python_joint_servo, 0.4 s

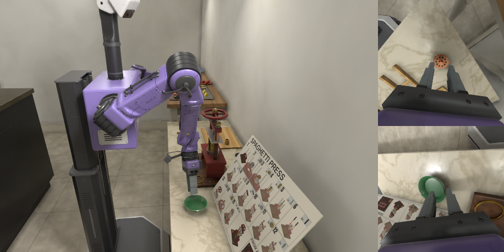R joints 132 19 23 134 -75 -60 99, 342 -244 52, 5 -38 -92, -14 91 -39, 28. L joints 123 91 41 105 -68 -90 -10, 410 485 59, -1 0 -100, 78 63 -1, 34. Torso joints 715. Base. Camera 229 -991 673, 12 90 -41, 99 -12 1
right.servo_j([2.303, 0.324, 0.398, 2.341, -1.303, -1.054, 1.734])
right.gripper.move(0.028)
left.servo_j([2.150, 1.596, 0.713, 1.830, -1.194, -1.563, -0.183])
left.gripper.move(0.034)
torso.move(0.715)
base.move(0.000, 0.000, 0.000)

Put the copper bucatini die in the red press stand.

left.servo_j([2.133, 1.587, 0.692, 1.821, -1.223, -1.506, -0.204])
